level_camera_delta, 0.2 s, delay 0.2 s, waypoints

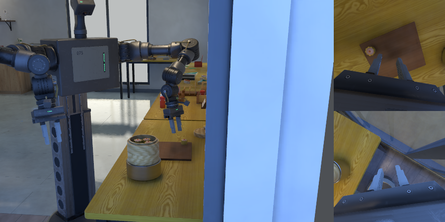R -423 414 1169, 18 95 -24, -81 0 -59, 34. L 49 529 1649, 17 98 -14, -64 0 -77, 41. Camera 1382, 0 25 97, 100 0 0

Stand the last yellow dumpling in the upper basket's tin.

R500500500 L539535559502503502500
